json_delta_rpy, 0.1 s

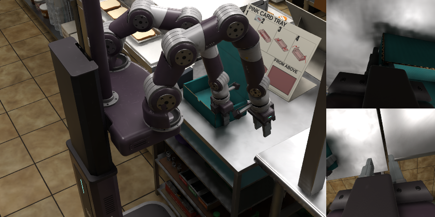R 414 -281 154, 21 1 -98, 0 -100 -1, 37. L 421 -49 19, 17 -1 -99, 0 100 -1, 13. Base. Camera -469 -1185 1287, 36 68 -64, 86 -50 -4

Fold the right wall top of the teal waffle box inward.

{"left": {"grip": 0.27}}
